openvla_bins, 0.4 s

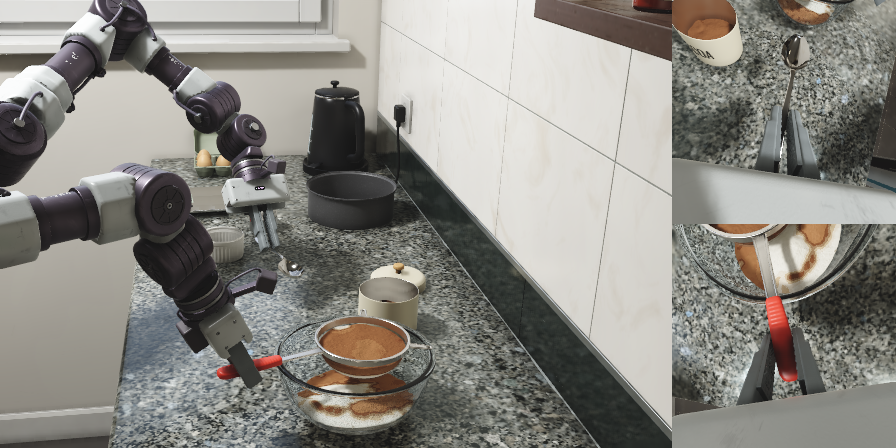R -114 205 1094, 35 78 53, 50 32 -81, 22. L -112 49 1432, 27 90 -33, -90 11 -42, 9. Camera 669, 2 -93 -36

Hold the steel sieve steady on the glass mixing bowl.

128 128 128 128 128 128 0 131 130 120 131 73 107 0
